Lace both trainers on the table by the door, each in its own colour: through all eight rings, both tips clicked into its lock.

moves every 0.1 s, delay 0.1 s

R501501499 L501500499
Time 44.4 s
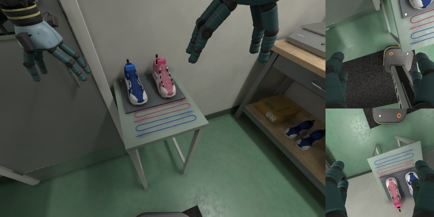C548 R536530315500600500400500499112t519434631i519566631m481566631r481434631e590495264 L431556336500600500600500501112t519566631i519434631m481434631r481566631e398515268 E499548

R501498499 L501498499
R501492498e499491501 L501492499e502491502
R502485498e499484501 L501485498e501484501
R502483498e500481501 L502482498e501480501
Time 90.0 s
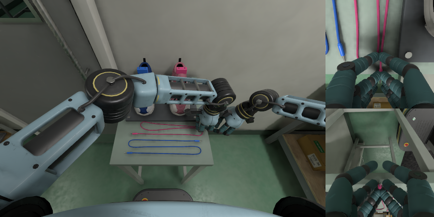C556 R562635318456590501498500400003t519491631i519511631m481511631r481490631e626552259 L547631318499600502500498600000t519505631i519492632m481497630r481507631e476555293 E500555

Ri500495500m500495500r500505500
Rt500502499i500498499m500497499r500503499
Rt500502498i500495497m500495497r500505497
hold
hold
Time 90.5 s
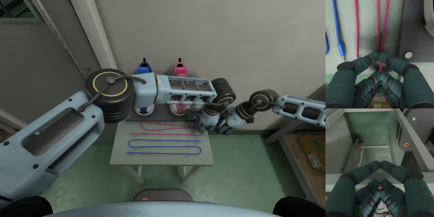C556 R562635318456590501498500400000t519494631i519507630m481508631r481492631e626552259 L547631318499600502500498600000t519505631i519492632m481497630r481507631e476555293 E500555

hold
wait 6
L496497498
L493491498t500499499i500503498m500500499r500499499
L489485498t500506500i500497499m500493500r500504500
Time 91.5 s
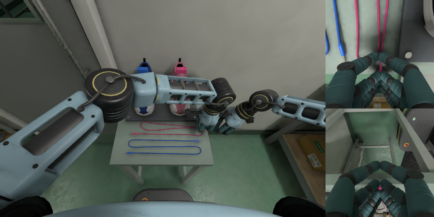C556 R562635318456590501498500400000t519494631i519507630m481508631r481492631e626552259 L546630318499600502500498600000t519505631i519492632m481496631r481507631e475554294 E500555

L486480499500500499500t500510500i500493499m500489500r500507500
R499497498i500497499 L478475502501501495500t500509500
R498493498 L469471506502502490500r500505500
R496488498e497496508 L460470509503503485500
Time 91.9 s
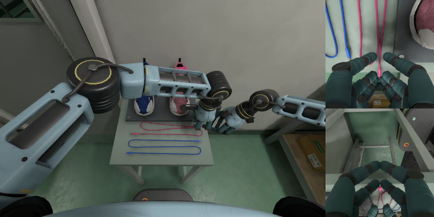C556 R562634318456590501498500400000t519494631i519507631m481508631r481492631e626552258 L540622319504600503501497600012t519514631i519486631m481487631r481514631e464549298 E500555

R493482499501501500500e497494508 L455470511504504481500
R486474504504500503500 L453470512504505479500i500499500
R478467509506500506500 L454470512504505478500
R472463513508499508500 L462473511504505478500
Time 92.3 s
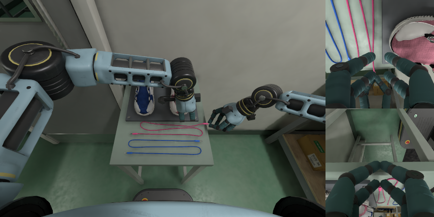C556 R558626320453588504498504400000t519494631i519507631m481508631r481492631e627549258 L526611324528596507505491599014t519515631i519485631m481485631r481515631e436544300 E500555

R469462515509499509500 L472477511504505478500
R468465517510500510500 L484480510504505479500
R467469519510501511500 L493482510504505479500
R467475519510501512500 L499485509504505478500
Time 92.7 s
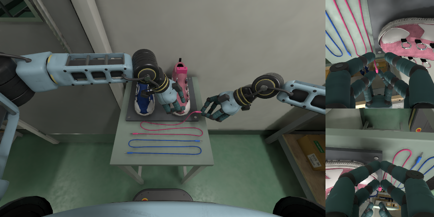C556 R549614326445583512497513401000t519494631i519507631m481508631r481492631e627548259 L519604327550586509508485599014t519515631i519485631m481485631r481515631e421547297 E500555

R468480520510501511500 L503486508504505478500
R472484518509502510500 L505486508504505478500
R477488514508502508500 L506486508504505478500
R485492508 L505488507504504481500
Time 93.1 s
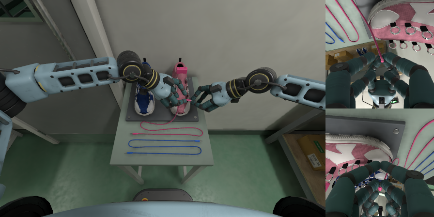C556 R537606334435572523493524403000t519494631i519507631m481508631r481492631e624548264 L522597331574567508509478597014t519515631i519485631m481485631r481515631e411555292 E500555

L504491505504503484500
R498499499501500501500 L504497502
L505502501501500495500
R500501498 L506506499
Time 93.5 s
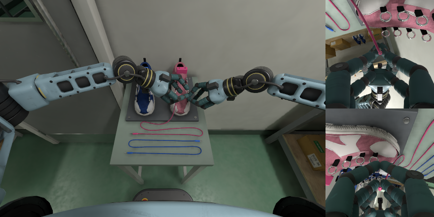C556 R535605335433570525492526404000t519494631i519507631m481508631r481492631e624548265 L523595333582556508508474596014t519515631i519485631m481485631r481515631e410561290 E500555

L506506499
L505506499
L504505499
hold
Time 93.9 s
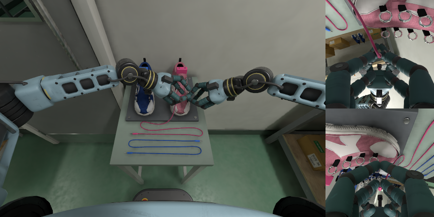C556 R535605335433570525492526404000t519494631i519507631m481508631r481492631e624548265 L525597334583555508508474596014t519515631i519485631m481485631r481515631e412562291 E500555

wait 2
L500500497
hold
Lt500495500i500505500m500504500r500496500
L500500497
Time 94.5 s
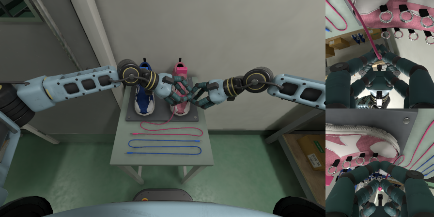C556 R535605335433570525492526404000t519494631i519507631m481508631r481492631e624548265 L526597334583555508508474596013t519514631i519485631m481486631r481515631e412562291 E500555

L501500497t500495500m500504500r500496500
Lt500494500i500505500m500504500r500496500
Lt500499500i500505500m500504500r500496500
Li500500499m500504500r500496500
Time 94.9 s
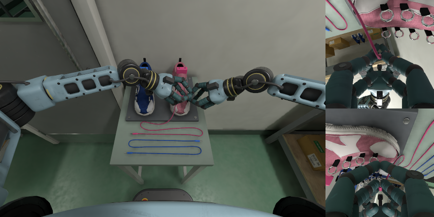C556 R535605335433570525492526404000t519494631i519507631m481508631r481492631e624548265 L526597333583556508508474596004t519509632i519489632m481491631r481510631e412562291 E500555

Li500500499m500504500r500496500
Lm500504500r500496500
Lt500495498i500507498m500504498r500496498
Lt500492497i500513496m500508496r500492496
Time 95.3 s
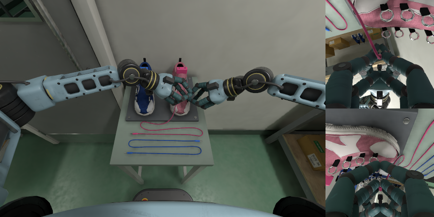C556 R535605335433570525492526404000t519494631i519507631m481508631r481492631e624548265 L526597333583556508508474596005t519510631i519489631m481493631r481507631e412562291 E500555

hold
Lm500508496
Lt500492497
L500501497i500511495r500492496
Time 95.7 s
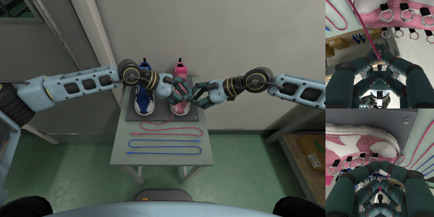C556 R535605335433570525492526404000t519494631i519507631m481508631r481492631e624548265 L526597333583556508508474596002t519509631i519491631m481494630r481506630e412562291 E500555

hold
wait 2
Rt500501500i500498499m500496499r500504499
Rt500497500i500502500m500500499r500500499
Rt500493500i500506500m500504500r500495500
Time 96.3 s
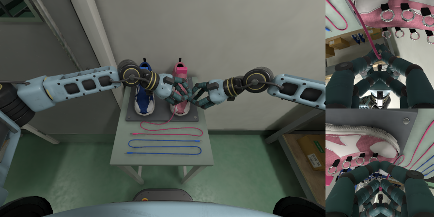C556 R535605335433570525492526404000t519494631i519508631m481509631r481492631e624548265 L526597333583556508508474596002t519509631i519491631m481494630r481506630e412562291 E500555

Rt500492500m500505500r500494500 L500500498
Rm500505500
hold
Rm500501500
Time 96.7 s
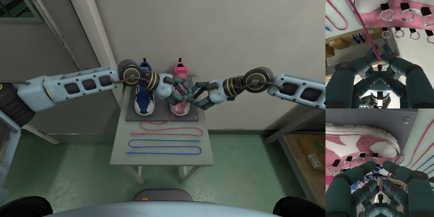C556 R535605335433570525492526404011t519486631i519513631m481514631r481486631e624548265 L526597333583556508508474596002t519509631i519491631m481494630r481506630e412562291 E500555

hold
R500501498
R503501498
R508503499 L499503500501499501500
R513504500501500499500 L499506503501497503500
R517506505502499496500 L499511507502494505500
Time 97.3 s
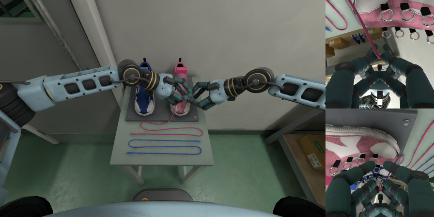C556 R537606335433570525492527404011t519486631i519513631m481514631r481486631e625549263 L526598334582556509508473596002t519509631i519491631m481494630r481506630e413561291 E500555

R519507513504498490500e493497515 L499514510502492507500
R515510515504498487500e488494521 L499516509502492506500
R505513511503500486500 L500515505502494505500
R497514505502501488500 L500513501
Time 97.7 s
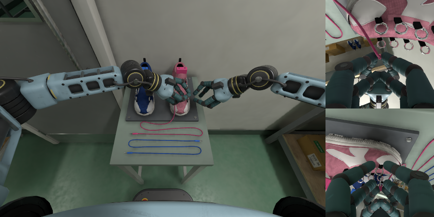C556 R543609340440576526497531405011t519486631i519513631m481514631r481486631e623547266 L526603338577561517501472596002t519509631i519490631m481494630r481506630e414559293 E500555

R493512500502502491500 L500511498
R494509498501501494500 L500508497
hold
hold
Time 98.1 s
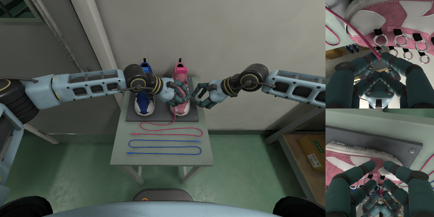C556 R542613341449581528499532405011t519486631i519513631m481514631r481486631e621546269 L526606338576562519500471596002t519509631i519490631m481494630r481506630e416560293 E500555

hold
L500500498
hold
R499501498 L500500498500499501500
R498502498500500501500 L500500499
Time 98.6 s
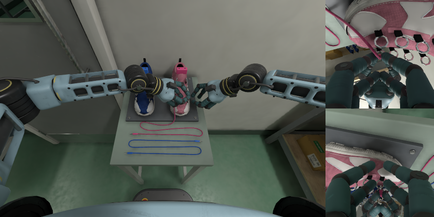C556 R542614341449581528499532405011t519486631i519513631m481514631r481486631e621546270 L526607338576563519500471596002t519509631i519490631m481494630r481506630e416560293 E500555

R497504499500499502500 L502501499500499502500
R497505499500499504500 L505502499
R497505500500499504500 L508504498500500501500
R497505499500499505500 L510504498
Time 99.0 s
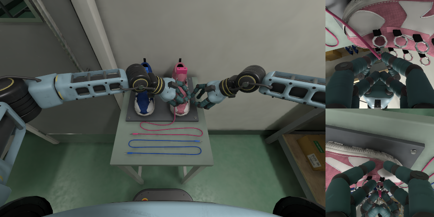C556 R541615341446579527499532405011t519486631i519513631m481514631r481486631e621548270 L528607339575564519500471596002t519509631i519490631m481494630r481506630e418560294 E500555

R497505499500498504500 L509504498
R497505499500499504500 L508503498
L506503498
R498502498
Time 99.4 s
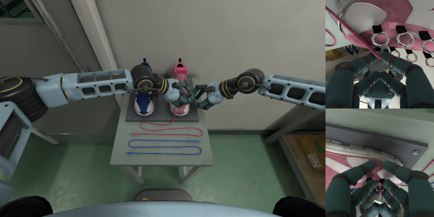C556 R540616342442577526499532405011t519486631i519513631m481514631r481486631e621549270 L531608339575564519500471596002t519509631i519490631m481494630r481506630e420561295 E500555

hold
hold
R499501498501499500500t500504500i500496500m500496500r500504500
hold
Rt500505500m500496500r500504500
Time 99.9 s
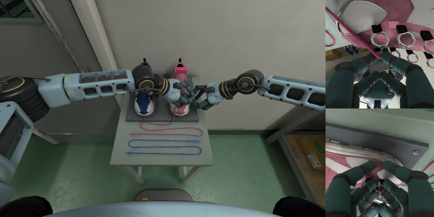C556 R540617342441576527499532405006t519488631i519511631m481512631r481488631e621550270 L531608339575564519500471596002t519509631i519490631m481494630r481506630e421561295 E500555

Rt500505500i500496500m500496500r500505500
Rt500505500i500496500m500496500
Rt500505500i500496500m500496500r500505500
Ri500496500m500501500r500499500
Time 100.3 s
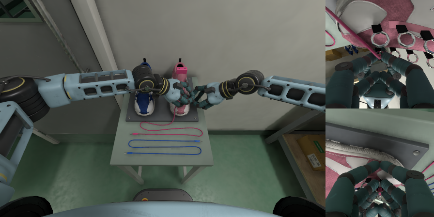C556 R540617342441576527500533405000t519494631i519508631m481509631r481491632e621550270 L531608339575564519500471596002t519509631i519490631m481494630r481506630e421561295 E500555

Rt500502499i500496498m500496498r500505498
Rt500502498m500495498
Rt500504498i500495497m500493498r500508497
Ri500495498
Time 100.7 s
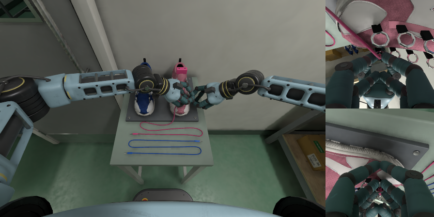C556 R540617342441576527499533405000t519494631i519507630m481508631r481492631e621550270 L531608339575564519500471596002t519509631i519490631m481494630r481506630e421561295 E500555

Rr500507498
Rt500503499
hold
hold
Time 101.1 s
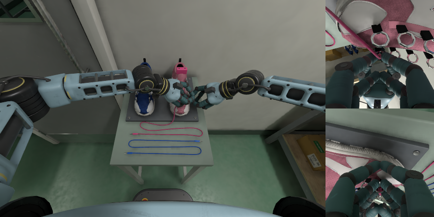C556 R540617342441576527499533405000t519494631i519507631m481508631r481492632e621550270 L531608339575564519500471596002t519509631i519490631m481494630r481506630e421561295 E500555

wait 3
Lt500494497i500510496m500506497r500494497
Ri500496498 Lt500499499i500504498m500500499r500500499
Rt500502499 Lt500504499i500497499m500493500r500506500
Lt500506500i500495500m500491501r500508501
Lt500505500i500494500
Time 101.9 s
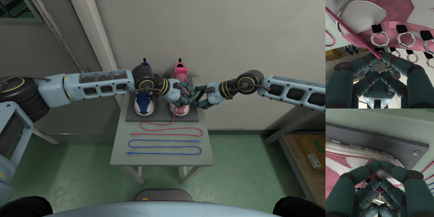C556 R540617342441576527499533405000t519494631i519507631m481508631r481492632e621550270 L531608339575564519500471596008t519512631i519488631m481490630r481510630e421561295 E500555

hold
Lt500501500i500498500
hold
Lr500501500
hold
L500499497
L500498497
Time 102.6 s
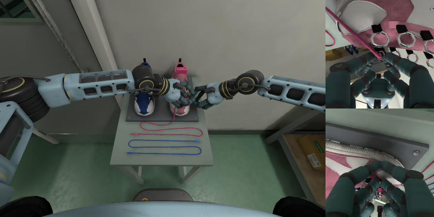C556 R540617342441576527500533405000t519494631i519507630m481508631r481492632e621550270 L531608339575564519500471596015t519515631i519484631m481485631r481515631e421561295 E500555

R501501498 L500496496
R503502499 L500495496
R507503499 L501494495
R510503499500500499500 L501493495
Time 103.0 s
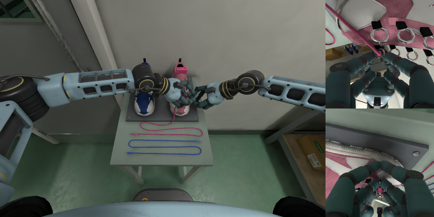C556 R541617342441576527500533405000t519494631i519507630m481508631r481492632e621550269 L532607339575564519500471596015t519515631i519484631m481485631r481515631e421560295 E500555

R512501498502501496500 L502493495
R512496497506502491500 L501493496
R511490496509504486500i500497498 L501493496499500501500e508496504
R509486495511504483500 L500493497497499504500
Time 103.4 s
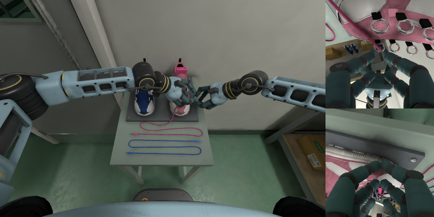C556 R545617342446579531500536407000t519494631i519507630m481508631r481492632e623548267 L532604338574564519500471596015t519515631i519484631m481485631r481515631e421558296 E500555

R507484495512504482500t500502499e496486506 L500494498495498506500
R506484496513504482500 L499496500494498507500
R505484496513504482500 L499498501494498507500
R504484496513503482500 L499499500494498507500
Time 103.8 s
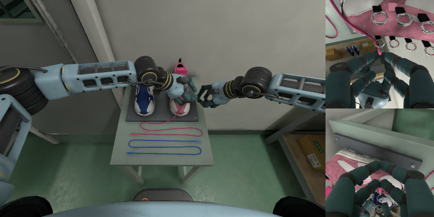C556 R548612341465583545505549413000t519494631i519507630m481508631r481492632e623545266 L532603339570570516500477597015t519515631i519484631m481485631r481515631e424554297 E500555

R502483497513502482500t500501499 L499498501494498507500
R501483497513501482500 L499498500494499506500
R500484497513501483500 L498498501494499506500
R499484496514500483500e486491518 L498499500495498507500
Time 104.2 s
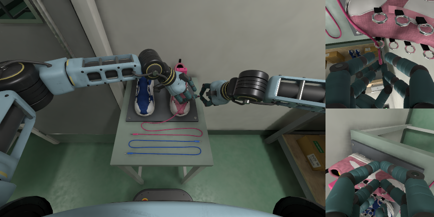C556 R550606341484580558515560421000t519494630i519507630m481508631r481492632e622543268 L532603339564576512500485599015t519515631i519484631m481485631r481515631e428552299 E500555

R499484496514500483500 L498499501495498507500
R498484497514499482500 L498499501494498507500
R498485497512499483500t500502499 L499499500494498506500
R498488497511499486500 L499499500495499506500
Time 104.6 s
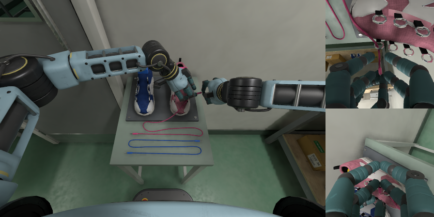C556 R550599341500571571528568432000t519494630i519507630m481508631r481492632e618539272 L532601340557582508499492600015t519515631i519484631m481485631r481515631e432550300 E500555

R499491498508500490500 L501500499497499504500
L503501499
L506502498
L507503499
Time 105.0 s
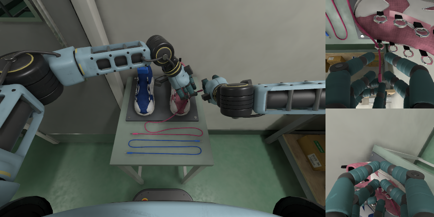C556 R550596340507564576536570438000t519494630i519507630m481508631r481492632e617538274 L532601340553585505498495600015t519515631i519484631m481485631r481515631e434549300 E500555

L507503498
L506503498
L504502498
R499500498
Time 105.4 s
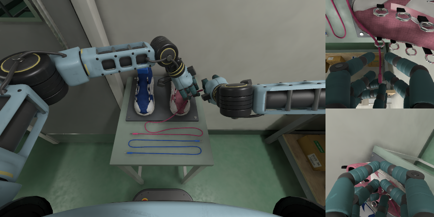C556 R550596341507564577536570438000t519494630i519507630m481508631r481492632e616538275 L535602341553585505498495600015t519515631i519484631m481485631r481515631e437549300 E500555

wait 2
Ri500496499
hold
Lt500495500i500505500m500505500r500495500
hold
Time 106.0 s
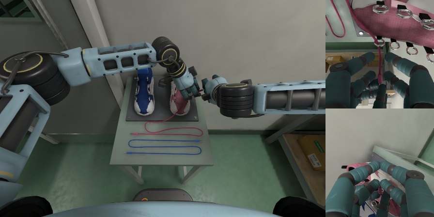C556 R550595340507564577536570438000t519494630i519507630m481508631r481492632e616538275 L536602341553585505498495600014t519515631i519485631m481485631r481515631e438550301 E500555

L498500499t500495500i500505500m500505500r500495500
Lt500495500i500505500m500505500r500495500
Lt500495500i500505500m500503500r500497500
Lt500495500i500505500m500501500r500500499
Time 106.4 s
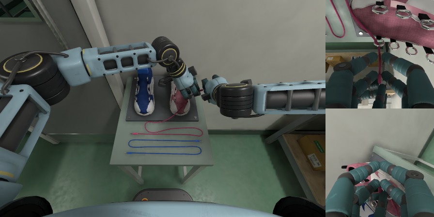C556 R550595340507564577536570438000t519494630i519507630m481508631r481492632e616538275 L535602341553585505498495600002t519509631i519491631m481490632r481510632e438550301 E500555

Lt500499499i500502499m500504498r500496498
Lt500497498i500506497m500509496r500491496
Lt500495497i500509495m500512495r500488495
Lm500512495
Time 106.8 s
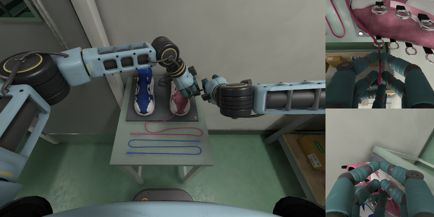C556 R550595340507564577536570438000t519494630i519507630m481508631r481492632e616538275 L535602341553585505498495600000t519506630i519493631m481491631r481510631e438550301 E500555

hold
Rt500501500i500498499m500495498r500505498
Rt500497500i500502500m500499499r500501498
Rt500492500i500507500m500504499r500496499
Rt500491501i500508501m500506500r500494500
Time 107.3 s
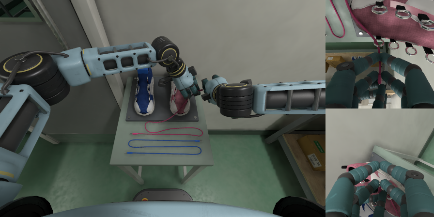C556 R550595340507564577536570438000t519492630i519508630m481509631r481491631e616538275 L535602341553585505498495600000t519506630i519494630m481491631r481510631e438550301 E500555

Rt500494501m500506500r500494500
Rm500504500r500496500
Ri500501500m500501500
hold
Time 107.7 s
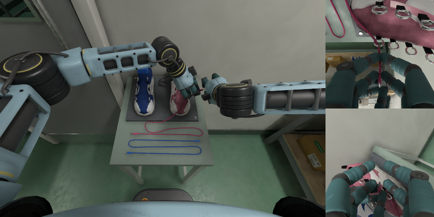C556 R550595340507564577536570438013t519485631i519515631m481514631r481486631e616538275 L535602341553585505498495600000t519506630i519494630m481491631r481510631e438550301 E500555

R500499497
R502496494t500501500i500499500
R508493490499499502500
R517491484496498506500
R523493482493497511500 L502496497
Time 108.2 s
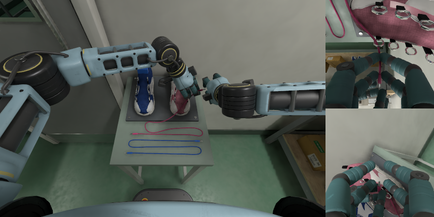C556 R552594338506565576536570438012t519486631i519514631m481514631r481485631e621538269 L535602341553585505498495600000t519506630i519494630m481491631r481510631e438550300 E500555

R525497483490497515500 L507490496501500499500
R522502487489496517500 L513481496502499497500
R518507492489496518500 L518474497502499495500
R515509496489496518500r500501500 L521469497502498495500
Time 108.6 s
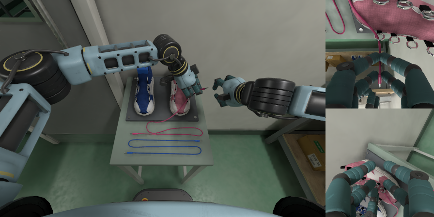C556 R560593334490573568526568431011t519486631i519514631m481514631r481485631e629544251 L538598341555583506497494600000t519506630i519494630m481491631r481510631e439548301 E500555

R513510498489496518500 L523467496502498494500
R511509499489496517500 L523466496503498494500
R509508499491497515500 L524466496503498494500
R506506499494498511500 L518467496503497496500
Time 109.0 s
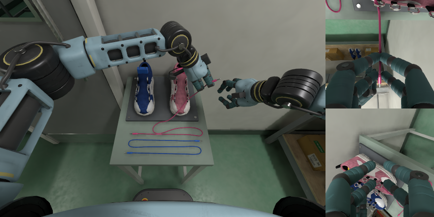C556 R564597333471577557516562423011t519486631i519514631m481514631r481486631e631548242 L547587340560579510495492600000t519506630i519494630m481491631r481510631e444543301 E500555

L508466495503496498500
R500501498499499502500 L489473495502495502500
L467486496501494508500
R499500498 L449498497500493512500
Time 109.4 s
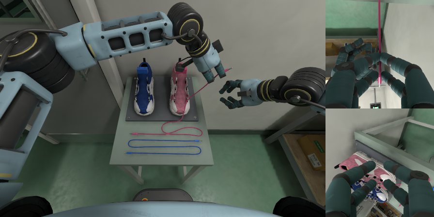C556 R565598333465577553512560421011t519486631i519514631m481514631r481486631e631548240 L548576339560579515490489599000t519506630i519494630m481491631r481510631e442537300 E500555

L441504498499492514500
R494500499499500501500 L440509498499492515500
R485500501498499503500 L441515498498493514500
R472499505496499505500 L443522499498493513500
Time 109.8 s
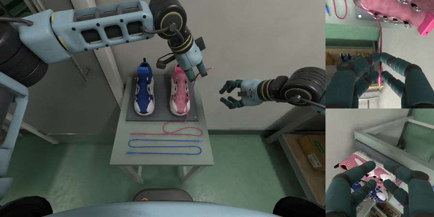C556 R565598333464577553512560421011t519486631i519514631m481514631r481486631e632548241 L532577339547586519483487598000t519506630i519494630m481491631r481510631e434533299 E500555

R461499508495498508500e488480546 L445529500498494511500
R454499509494498510500e484480551 L448534502498494510500e478508495
R452498509494498510500 L451536502498495508500
R450498508493497511500 L459537503500497506500
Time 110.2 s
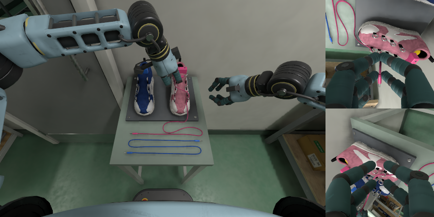C556 R551597337456576547508556418011t519486631i519514631m481514631r481486631e628542255 L510587340532592521477486596000t519506630i519494630m481491631r481510631e421534295 E500555

R450498508493497511500 L471540505502500503500
R450498509493497511500 L483541507504503500500
R450499509494498511500 L492541509506505498500
R453501509494497511500 L498537510508508496500
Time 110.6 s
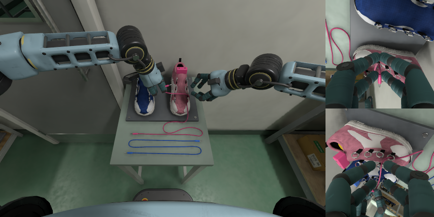C556 R534597340445574539505549413011t519486631i519514631m481514631r481486631e621539269 L501601343530593523478483596000t519506630i519494630m481491631r481510631e416540294 E500555

R460506508493497512500 L501534510509510495500
R471512506493497513500 L505528509510512495500
R484517504493498513500 L508522508511513495500
R494518503494498511500 L509516506511514496500
